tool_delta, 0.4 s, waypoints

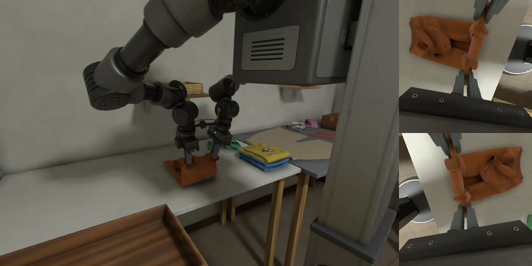R 61 349 825, -23 97 12, -48 -22 85, 7. L -45 348 768, 2 97 26, 48 22 -85, 8. Base. Camera 1234, 0 29 96, 100 0 0

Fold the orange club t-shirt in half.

R501559502490499499501 L500441503510498502500 B500500500
